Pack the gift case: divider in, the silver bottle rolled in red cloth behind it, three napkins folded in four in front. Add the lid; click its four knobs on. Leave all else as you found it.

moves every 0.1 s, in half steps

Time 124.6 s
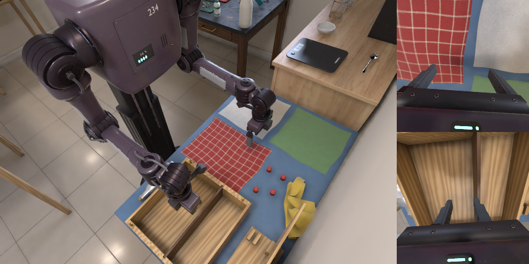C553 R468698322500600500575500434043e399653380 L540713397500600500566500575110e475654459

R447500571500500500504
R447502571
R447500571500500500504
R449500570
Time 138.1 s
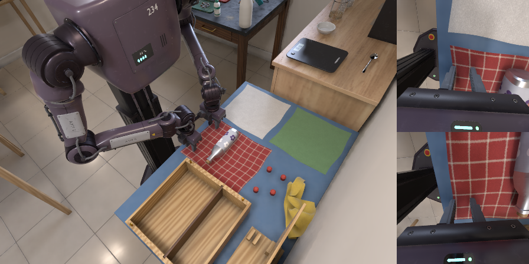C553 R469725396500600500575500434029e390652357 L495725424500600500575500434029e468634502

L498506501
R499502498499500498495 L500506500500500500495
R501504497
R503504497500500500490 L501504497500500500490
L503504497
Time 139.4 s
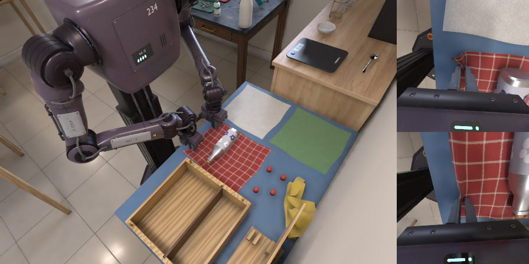C553 R471725394500600500576500434008e391652358 L497725423500600500575500434008e467636500

L506504498
R500506496
hold
hold
R499504496 L503506501
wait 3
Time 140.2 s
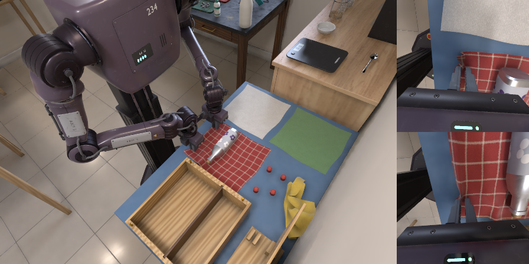C553 R471725394500600500575500434008e391652358 L497725422500600500575500434008e467636499

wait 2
R499498498500500500504
R500494496500500500513
R501496493
R504498494500502500529
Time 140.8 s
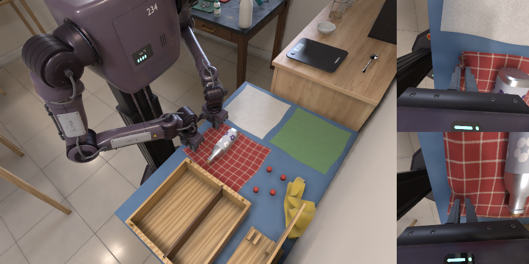C553 R472725393500600500575500434017e391652358 L498725422500600500575500434008e467636499

R506498493
R506500493500500500504
R503504497
R501508497
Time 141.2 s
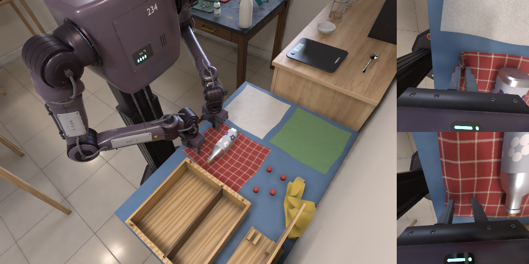C553 R473725392500600500575500434035e391652359 L498725422500600500575500434008e467636499

hold
hold
hold
R500502500
R500504500
R500506500
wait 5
R500508500500500500494
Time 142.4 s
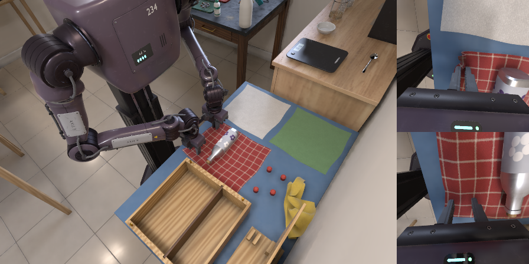C553 R473725392500600500575500434035e391652359 L498725422500600500575500434008e467636499

R500506500
hold
hold
R499506498500500500494
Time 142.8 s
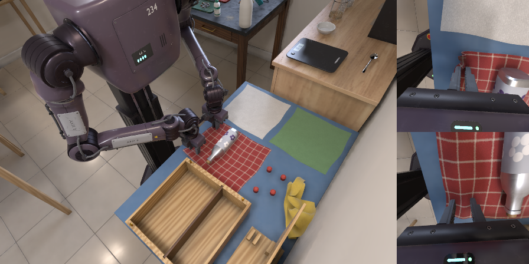C553 R473725392500600500575500434025e391652359 L498725422500600500575500434008e467636499

hold
hold
hold
R497508499498500501493
hold
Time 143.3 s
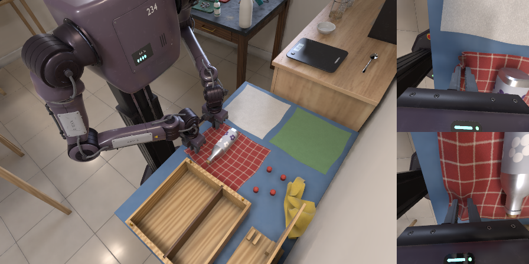C553 R473725392500600500575500434018e392652359 L498725422500600500575500434008e467636499

hold
R499506498
R499506498500502500494
hold
R497506499
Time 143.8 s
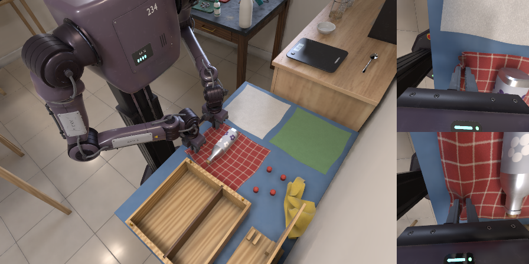C553 R473725392500600500575500434012e392652359 L498725422500600500575500434008e467636499

hold
R497506499500500500494
R497508499500500500494
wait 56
R499502496 L503500501
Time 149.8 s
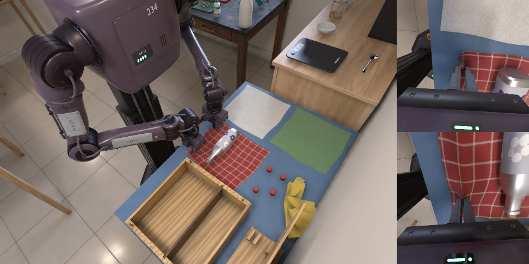C553 R473725392500600500575500434004e391652359 L498725422500600500575500434008e467636499

R500496496 L504494499
R502484495497498499495 L504486499
R503476497 L504480499
R503474497500500500500 L504476494500502500495
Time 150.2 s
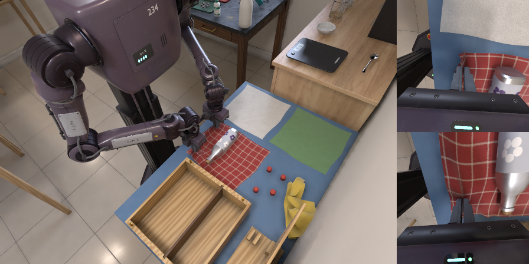C553 R474722391500600499575499434003e391652359 L499723422500600500575500434004e465636499

R505474496503500501500 L505474491
R506474493503500503500 L508476493503500501500
R506478493501500504500 L508476493503500503500
R504484494501500504500 L506482493501500504500
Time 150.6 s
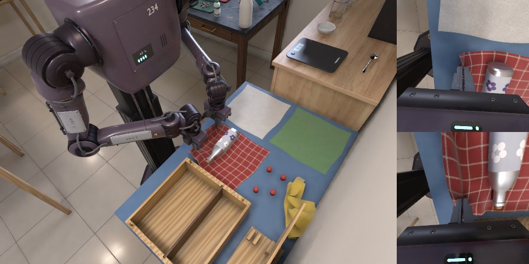C553 R475717390498600501575502434002e391653364 L501717420498600501575502434002e461637495

R503488497 L502488495
hold
R499498498 L500498500502500499500
hold
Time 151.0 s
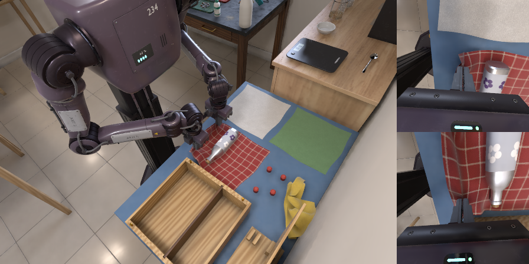C553 R476715389497600502575503434002e391653366 L501715419498600502575503434002e459638493

hold
hold
hold
hold
Le505504496
